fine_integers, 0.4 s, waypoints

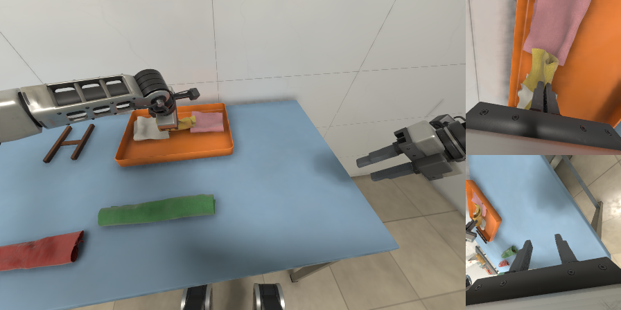R 364 -314 114, 19 54 -82, -28 -77 -57, 46. L 599 194 69, 54 8 -84, -83 -13 -54, 3. Base. Head 0 49. Camera 118 0 442, 66 0 -75, 0 -100 0
36387,-31358,11370,-25039,4358,-1379,4585,59924,19366,6877,-20219,17289,-5140,290,0,0,0,4,8494

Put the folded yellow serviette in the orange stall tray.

36388,-31362,11365,-25039,4358,-1379,4585,59049,19239,5159,-20220,17310,-5130,458,-11,-1,0,-14,8497
